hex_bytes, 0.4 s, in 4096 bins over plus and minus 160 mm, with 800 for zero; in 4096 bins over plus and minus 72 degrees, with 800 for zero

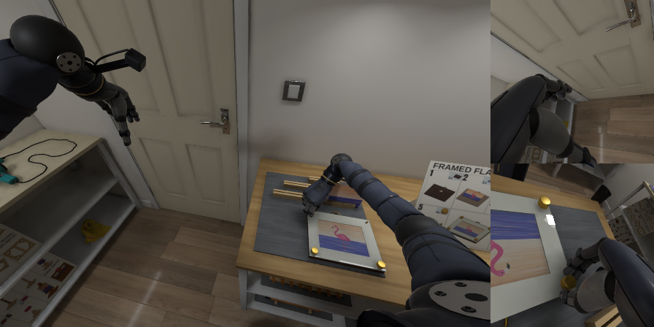R 277 641 431, 0 100 0, -82 0 -58, 19, tips 15 30 125, 24 64 125, 7 64 126, -10 40 66, -21 39 60. L -295 245 412, 0 100 0, 29 0 -96, 96, tips 15 12 123, 21 -106 124, 4 -106 125, -13 -107 122, -28 -104 102. Base. Camera 686, 0 66 75, 100 0 0

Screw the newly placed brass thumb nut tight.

8027F98068027FD887FD38008257FD7F67E67FF7FA7E67F08008008007FE8077F3800800800800800800000800800800800800800800800800800800800800800800800800800
